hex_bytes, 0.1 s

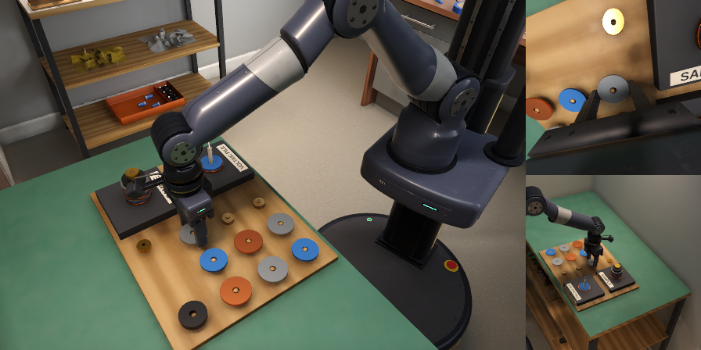R -133 621 516, 1 100 0, -58 0 82, 54. Base. Camera 656, 0 68 74, 100 -1 0

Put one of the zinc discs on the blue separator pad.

7FB80275B800800800A1B800800800
